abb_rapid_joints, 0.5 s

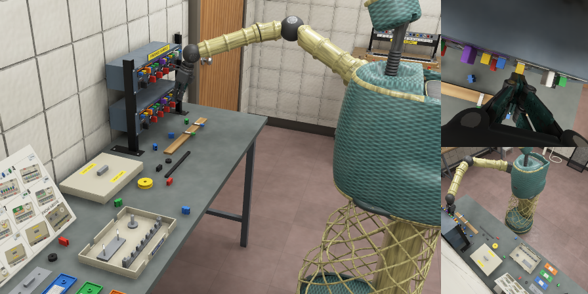R joints 114 29 51 72 -72 -58 35, 992 -240 1046, 32 0 -95, 1 -100 0, 0. Torso joints 671. Base. Camera 83 1638 1851, 30 -83 -46, -93 -36 4
MoveAbsJ [113.7,29.5,51.3,71.9,-72.0,-57.7,34.7], vmax, fine, tool0;
g_MoveTo 0.0;
Set_torso [671.2];
Set_base [0.0,0.0,0.0];

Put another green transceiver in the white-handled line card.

MoveAbsJ [117.4,32.6,47.8,85.2,-78.0,-52.6,45.1], vmax, fine, tool0;
g_MoveTo 25.0;
Set_base [0.3,0.0,0.1];
